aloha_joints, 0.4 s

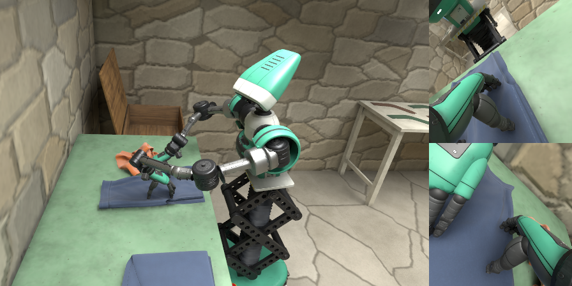R joints 67 49 -81 117 33 -72 71, 485 -112 820, -3 1 -100, 100 5 -3, 88, tips 15 -5 125, 21 98 125, 4 98 125, -12 99 122, -28 99 105. L joints 80 11 -84 54 102 -104 -128, 483 46 822, 4 0 -100, 99 11 4, 89, tips 15 5 124, 21 -99 125, 4 -99 125, -13 -99 122, -27 -99 105. Torso joints 239. Base. Camera 554 1232 1750, -21 -86 -47, -98 18 11
[1.402, 0.187, -1.472, 0.950, 1.778, -1.824, -2.238, 0.92, 0.015, 0.005, 0.124, 0.021, -0.099, 0.125, 0.004, -0.099, 0.125, -0.013, -0.099, 0.122, -0.027, -0.099, 0.105, 1.177, 0.856, -1.417, 2.034, 0.584, -1.252, 1.235, 0.92, 0.015, -0.005, 0.125, 0.021, 0.098, 0.125, 0.004, 0.098, 0.125, -0.012, 0.099, 0.122, -0.028, 0.099, 0.105, 0.239, 0.000, 0.000, 0.000]

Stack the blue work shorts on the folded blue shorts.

[1.394, 0.176, -1.476, 0.928, 1.770, -1.817, -2.252, 0.92, 0.015, 0.005, 0.124, 0.021, -0.098, 0.125, 0.004, -0.098, 0.125, -0.013, -0.099, 0.122, -0.027, -0.099, 0.105, 1.171, 0.852, -1.420, 2.023, 0.578, -1.244, 1.234, 0.92, 0.015, -0.005, 0.125, 0.021, 0.098, 0.125, 0.004, 0.098, 0.125, -0.012, 0.099, 0.122, -0.027, 0.100, 0.105, 0.238, 0.000, 0.000, 0.000]
